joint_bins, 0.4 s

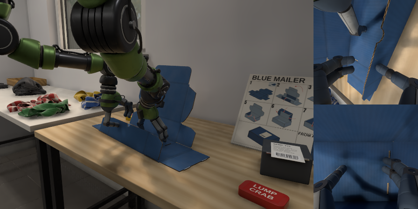R joints -23 4 66 39 -48 89, 485 -12 21, 25 -5 -97, -4 -100 4, 83, tips 0 -54 145, 12 47 147, -12 45 147. L joints -18 -7 89 3 -90 17, 443 118 67, 52 -1 -86, -86 1 -52, 43, tips 0 30 129, 12 -30 131, -12 -31 130. Torso joints 797. Base. Camera -136 -561 330, 74 64 -21, 65 -76 1

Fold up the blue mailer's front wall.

128 128 128 128 128 128 159 128 131 127 128 128 128 128 129 128 129 130 125 128 129 127 87 128 129 128 128 128 128 128 128 128 128 128 128 128
